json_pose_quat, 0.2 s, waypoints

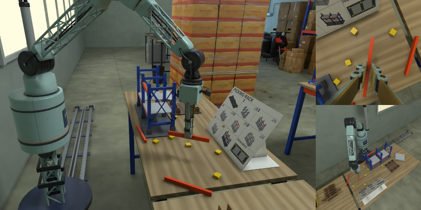R 725 -581 137, 0 -1 -100, -62 -78 1, 11. Base. Camera 294 -1469 658, 28 89 -37, 96 -29 1
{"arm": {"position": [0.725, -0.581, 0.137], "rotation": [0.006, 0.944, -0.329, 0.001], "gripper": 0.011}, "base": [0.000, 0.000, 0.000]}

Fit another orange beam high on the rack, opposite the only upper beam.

{"arm": {"position": [0.757, -0.543, 0.159], "rotation": [0.001, 0.914, -0.406, 0.001], "gripper": 0.000}}
